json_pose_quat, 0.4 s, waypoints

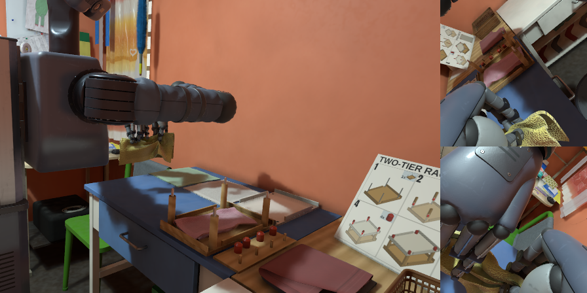R 462 187 223, 0 3 -100, 1 100 3, 1, tips 15 31 123, 21 49 125, 4 46 125, -13 47 122, -27 49 109. L 352 195 221, 0 -2 -100, 1 100 -2, 2, tips 16 -43 122, 21 -60 127, 4 -59 125, -13 -52 122, -28 -87 110. Base. Camera -247 -877 432, 70 69 -18, 71 -70 7
{"right": {"position": [0.462, 0.187, 0.223], "rotation": [0.001, -0.004, -1.000, -0.013], "gripper": 0.001, "thumb": [0.015, 0.031, 0.123], "index": [0.021, 0.049, 0.125], "middle": [0.004, 0.046, 0.125], "ring": [-0.013, 0.047, 0.122], "little": [-0.027, 0.049, 0.109]}, "left": {"position": [0.352, 0.195, 0.221], "rotation": [0.002, -0.004, -1.000, 0.010], "gripper": 0.002, "thumb": [0.016, -0.043, 0.122], "index": [0.021, -0.060, 0.127], "middle": [0.004, -0.059, 0.125], "ring": [-0.013, -0.052, 0.122], "little": [-0.028, -0.087, 0.110]}, "base": [0.000, 0.000, 0.000]}

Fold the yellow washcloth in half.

{"right": {"position": [0.461, 0.146, 0.209], "rotation": [0.000, -0.004, -1.000, 0.003], "gripper": 0.000, "thumb": [0.020, 0.069, 0.104], "index": [0.018, 0.025, 0.113], "middle": [0.005, 0.036, 0.119], "little": [-0.027, 0.048, 0.109]}, "left": {"position": [0.351, 0.151, 0.208], "rotation": [0.000, -0.004, -1.000, 0.020], "gripper": 0.000, "thumb": [0.021, -0.073, 0.104], "index": [0.019, -0.030, 0.114], "middle": [0.005, -0.049, 0.120], "ring": [-0.013, -0.050, 0.122]}}
